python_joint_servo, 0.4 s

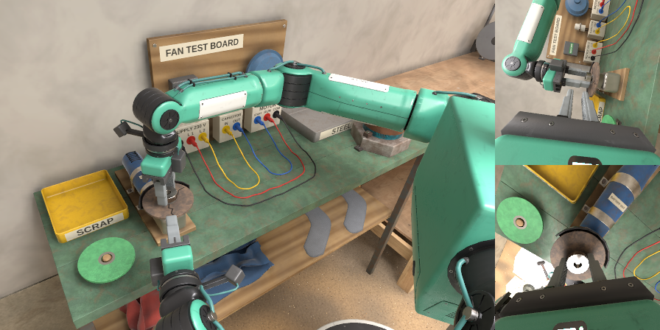R joints 90 7 -83 70 87 -97 -126, 660 38 120, 1 0 -100, 17 -99 1, 39. L joints 14 27 -7 120 -99 46 -126, 584 143 148, 57 -82 0, 0 0 -100, 17. Torso joints 578. Camera 328 533 656, 23 -76 -61, -94 -33 6
right.servo_j([1.567, 0.125, -1.445, 1.230, 1.514, -1.686, -2.207])
right.gripper.move(0.039)
left.servo_j([0.239, 0.463, -0.127, 2.096, -1.726, 0.810, -2.198])
left.gripper.move(0.017)
torso.move(0.578)

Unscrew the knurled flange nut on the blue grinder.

right.servo_j([1.570, 0.127, -1.438, 1.235, 1.520, -1.686, -2.234])
right.gripper.move(0.028)
left.servo_j([0.239, 0.463, -0.128, 2.096, -1.726, 0.810, -2.199])
